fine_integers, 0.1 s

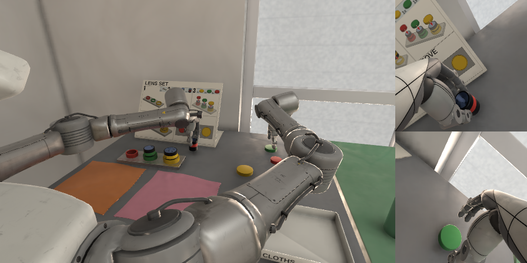R 842 -489 903, 2 0 -100, 100 -8 2, 71, tips 12 7 134, 25 95 135, 7 94 135, -11 44 71. L 780 -150 919, 0 0 -100, -98 18 0, 30, tips 14 -25 134, 26 -72 136, 6 -71 135, -11 -44 64. Base. Camera -78 -308 1338, 91 14 -40, 15 -99 -2
84204,-48851,90281,22968,21229,189,7108,1150,720,13368,2546,9454,13540,660,9441,13542,-1075,4373,7110,77983,-14984,91885,-20042,24124,-19,3043,1436,-2497,13408,2581,-7205,13554,622,-7115,13527,-1068,-4370,6440,0,0,0

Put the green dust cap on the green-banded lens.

84158,-48840,90278,22962,21242,204,7148,1139,751,13368,2537,9409,13538,657,9457,13544,-1073,4378,7131,77584,-13336,95773,-20051,24122,-8,1574,1536,-4497,12908,2481,-6105,13254,622,-6115,13227,-1068,-4470,6140,16,-19,0
